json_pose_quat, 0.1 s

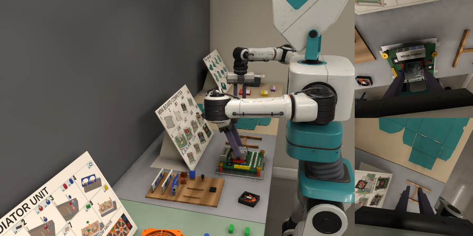R 370 -310 168, 0 0 -100, -97 -23 0, 26. L 322 -1 73, -40 0 -92, -1 -100 0, 59. Base. Camera 145 1303 722, 30 -88 -36, -95 -31 -3
{"right": {"position": [0.370, -0.310, 0.168], "rotation": [0.000, -0.784, 0.621, 0.001], "gripper": 0.026}, "left": {"position": [0.322, -0.001, 0.073], "rotation": [0.000, -0.979, 0.003, 0.206], "gripper": 0.059}, "base": [0.000, 0.000, 0.000]}

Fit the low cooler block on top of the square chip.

{"left": {"position": [0.322, -0.001, 0.069], "rotation": [0.001, -0.979, 0.003, 0.206], "gripper": 0.049}}
